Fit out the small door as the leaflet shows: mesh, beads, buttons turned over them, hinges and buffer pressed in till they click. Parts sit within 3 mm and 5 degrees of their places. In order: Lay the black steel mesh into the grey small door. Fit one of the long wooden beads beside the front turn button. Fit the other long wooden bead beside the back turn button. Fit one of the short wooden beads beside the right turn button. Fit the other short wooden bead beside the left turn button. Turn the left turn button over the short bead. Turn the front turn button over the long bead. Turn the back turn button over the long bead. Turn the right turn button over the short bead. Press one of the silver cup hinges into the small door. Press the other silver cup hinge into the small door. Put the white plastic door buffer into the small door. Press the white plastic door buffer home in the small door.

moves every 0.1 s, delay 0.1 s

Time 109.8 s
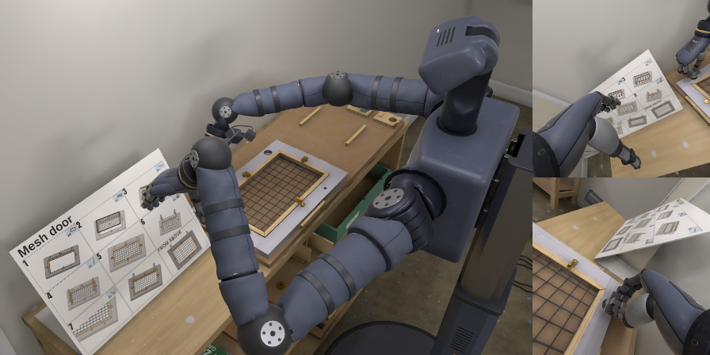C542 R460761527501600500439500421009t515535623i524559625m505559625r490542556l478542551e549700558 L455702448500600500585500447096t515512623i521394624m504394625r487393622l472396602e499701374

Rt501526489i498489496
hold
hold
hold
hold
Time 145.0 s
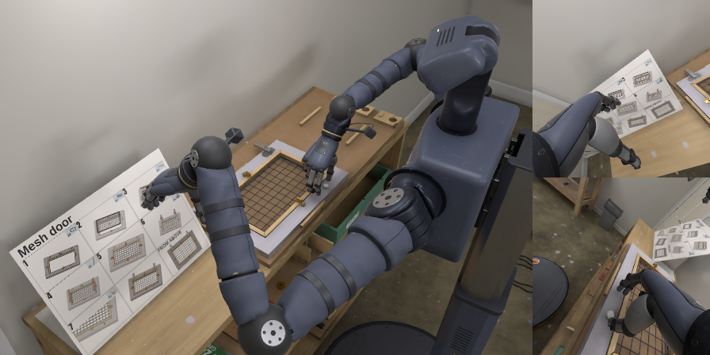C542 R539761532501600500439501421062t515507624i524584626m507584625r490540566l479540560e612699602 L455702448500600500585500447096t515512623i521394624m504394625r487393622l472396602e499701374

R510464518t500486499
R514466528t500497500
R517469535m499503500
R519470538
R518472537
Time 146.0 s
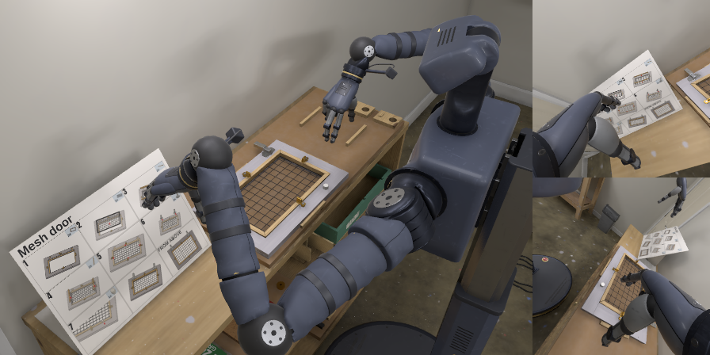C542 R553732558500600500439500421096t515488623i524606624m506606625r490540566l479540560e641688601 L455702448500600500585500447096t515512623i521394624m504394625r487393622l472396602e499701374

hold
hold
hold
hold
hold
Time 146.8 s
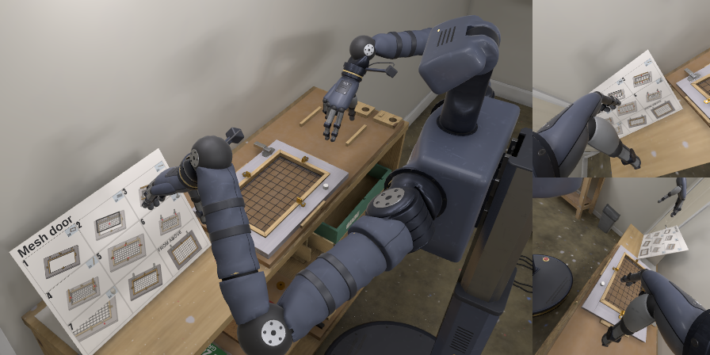C542 R553732559500600500439500421096t515488623i524606624m506606625r490540566l479540560e641688601 L455702448500600500585500447096t515512623i521394624m504394625r487393622l472396602e499701374

done
